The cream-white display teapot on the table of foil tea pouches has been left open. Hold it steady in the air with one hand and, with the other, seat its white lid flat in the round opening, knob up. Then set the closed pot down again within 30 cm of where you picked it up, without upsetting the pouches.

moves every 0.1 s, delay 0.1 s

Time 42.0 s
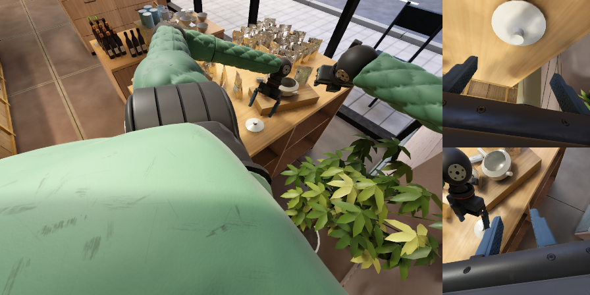C554 R593611403513575564598502478042e633558250 L547670429462581455574498433110e453579420

L498500499
L497511499
L495525499500500501500
L493537497500499502500
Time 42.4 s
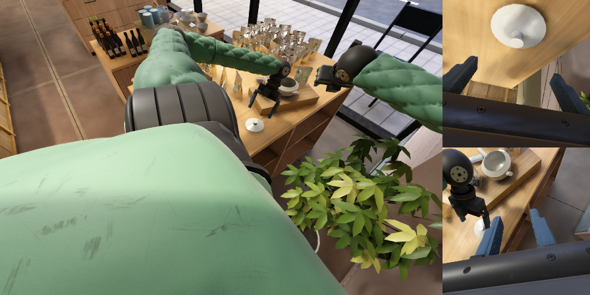C554 R593611403513575564598502478042e633558250 L546674430462581455574498433110e453581420

L492540495
L492533494
L493524494501500501500
L495515495
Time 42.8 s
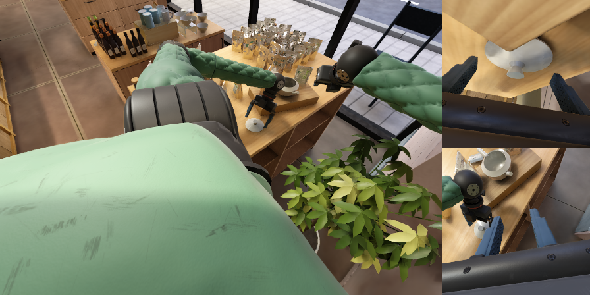C554 R593611403513575564598502478042e633558249 L544689428460580454575499434110e454592416

L497510496
L498504498
hold
hold
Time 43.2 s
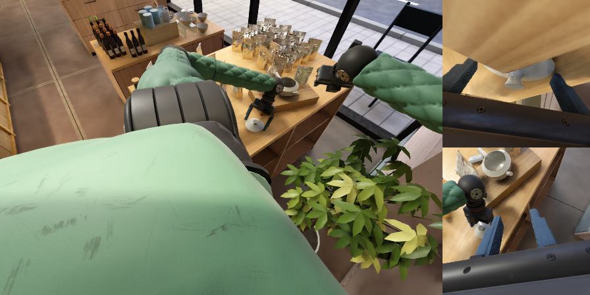C554 R593611403513575564598502478042e633558250 L543693428461580456575501434110e455595416

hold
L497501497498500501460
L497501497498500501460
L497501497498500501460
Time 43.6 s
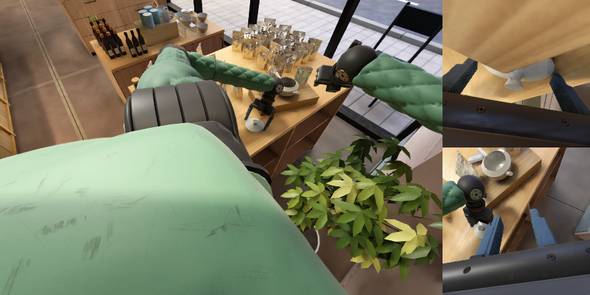C554 R593611404513575564598502478042e633558250 L543693428461581456575500434105e454595416

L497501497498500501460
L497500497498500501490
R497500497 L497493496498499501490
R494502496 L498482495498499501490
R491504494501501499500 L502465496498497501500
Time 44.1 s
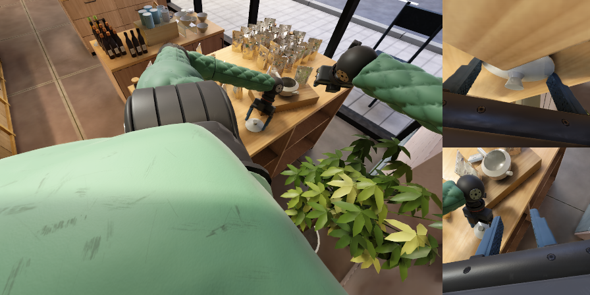C554 R592612403513575564598502478042e633558250 L543692427461580455576500435099e454594416

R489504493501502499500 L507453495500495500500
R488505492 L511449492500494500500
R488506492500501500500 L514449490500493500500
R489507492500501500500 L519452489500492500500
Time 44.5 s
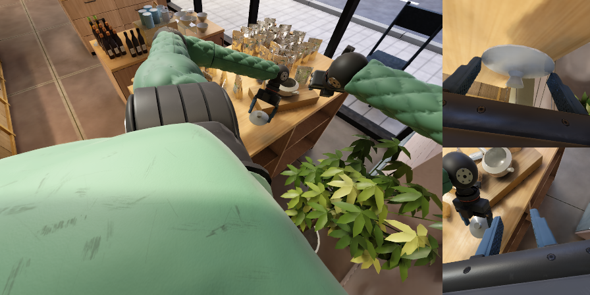C554 R588614401515575565597501477042e633560250 L547674424464580452580500440100e453583419

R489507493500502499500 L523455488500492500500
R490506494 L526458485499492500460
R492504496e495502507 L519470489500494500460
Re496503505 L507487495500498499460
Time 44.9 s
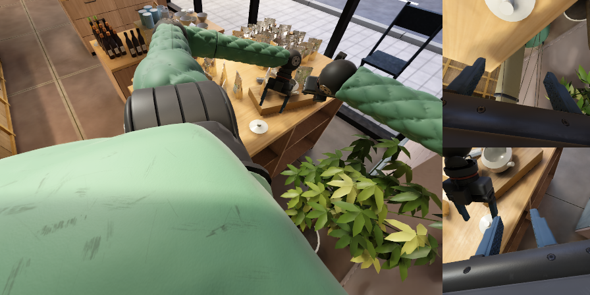C554 R584618399517575564597500475042e632562250 L558656420469580448586500450089e454577421

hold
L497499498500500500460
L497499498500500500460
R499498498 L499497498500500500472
